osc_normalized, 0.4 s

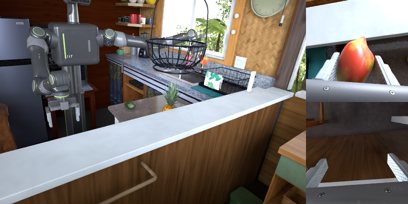R 640 -234 1050, 0 0 -100, 0 100 0, 110. L 584 746 1262, 62 4 -78, -16 -97 -18, 62. Camera 1554 -412 1527, -74 56 -39, 58 81 6

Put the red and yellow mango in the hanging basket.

[0.000, 0.000, 0.000, 0.000, 0.000, 0.000, -1.00, 0.350, -0.448, 0.220, -0.085, -0.146, -0.078, -0.03]
